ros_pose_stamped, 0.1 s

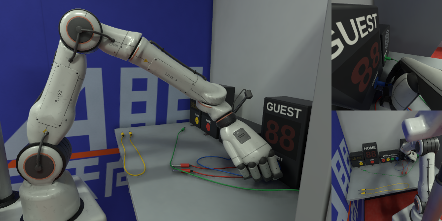R 615 -342 25, 53 -7 -85, -37 -91 -16, 6, tips 24 47 154, 25 86 157, 9 61 105, -14 57 94, -30 55 84. Base. Camera -2 -652 363, 58 79 -22, 80 -59 0
pose: {position: {x: 0.6154, y: -0.3417, z: 0.0249}, orientation: {x: -0.938, y: 0.206, z: -0.276, w: 0.023}}
gripper: {position: 0.0056}
thumb: {thumb_x: 0.0241, thumb_y: 0.0468, thumb_z: 0.1542}
index: {index_x: 0.0250, index_y: 0.0862, index_z: 0.1568}
middle: {middle_x: 0.0088, middle_y: 0.0613, middle_z: 0.1051}
ring: {ring_x: -0.0140, ring_y: 0.0573, ring_z: 0.0938}
little: {little_x: -0.0305, little_y: 0.0550, little_z: 0.0845}
base: {forward: 0.0000, left: 0.0000, turn_left: 0.000}

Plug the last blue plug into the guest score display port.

pose: {position: {x: 0.6163, y: -0.3422, z: 0.0254}, orientation: {x: -0.938, y: 0.206, z: -0.277, w: 0.023}}
gripper: {position: 0.0006}
thumb: {thumb_x: 0.0240, thumb_y: 0.0491, thumb_z: 0.1542}
index: {index_x: 0.0250, index_y: 0.0812, index_z: 0.1567}
middle: {middle_x: 0.0087, middle_y: 0.0615, middle_z: 0.1058}
ring: {ring_x: -0.0140, ring_y: 0.0569, ring_z: 0.0946}
little: {little_x: -0.0302, little_y: 0.0547, little_z: 0.0845}
